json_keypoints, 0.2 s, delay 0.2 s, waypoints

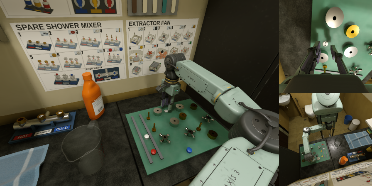R 705 -288 57, 0 1 -100, -96 -28 0, 31. Base. Head -13 34. Camera 242 -21 488, 80 -19 -57, -23 -97 0
{"arm": {"points": [704.7, -289.0, 176.9, 729.6, -280.8, 57.0, 680.5, -295.4, 56.8]}, "base": [0.0, 0.0, 0.000], "head": [-0.236, 0.600]}

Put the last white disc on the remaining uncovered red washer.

{"arm": {"points": [704.5, -289.3, 174.2, 729.1, -281.1, 54.3, 680.0, -296.2, 54.1]}, "base": [-0.6, 0.1, 0.000], "head": [-0.233, 0.600]}
